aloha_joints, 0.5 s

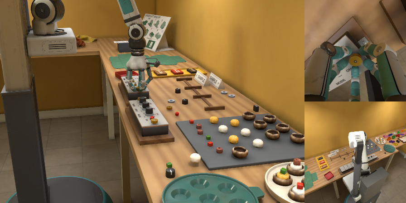R joints 23 33 128 0 19 164, 426 -153 75, 0 0 -100, -99 13 0, 34, tips 0 -24 146, 24 -7 147, 15 20 147, -15 20 147, -23 -7 146. Torso joints 772. Base. Camera 86 -1639 528, 25 91 -32, 96 -27 -1
[0.397, 0.568, 2.231, 0.005, 0.340, 2.870, 0.21, 0.000, -0.024, 0.146, 0.024, -0.007, 0.147, 0.015, 0.020, 0.147, -0.015, 0.020, 0.147, -0.023, -0.007, 0.146, 0.772, 0.000, 0.000, 0.000]

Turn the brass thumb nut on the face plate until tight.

[0.396, 0.567, 2.230, 0.014, 0.346, 1.855, 0.21, 0.000, -0.024, 0.146, 0.024, -0.007, 0.147, 0.015, 0.020, 0.147, -0.015, 0.020, 0.147, -0.024, -0.008, 0.146, 0.771, 0.000, 0.000, 0.000]
